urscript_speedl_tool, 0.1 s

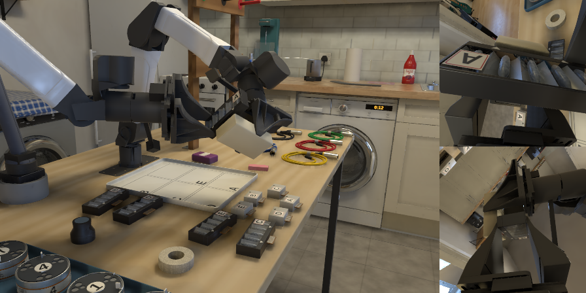R -20 155 741, 100 4 9, -5 -56 83, 41. L 56 171 702, 10 57 -82, -62 68 39, 56. Camera 336, 0 26 97, 100 -2 0

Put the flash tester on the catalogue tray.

speedl(in_tool([0.000, 0.000, 0.000, -0.03, 0.00, 0.02]), a=5) # right
rq_move(149) # right
speedl(in_tool([0.000, 0.000, 0.000, 0.00, 0.00, 0.00]), a=5) # left
rq_move(100) # left
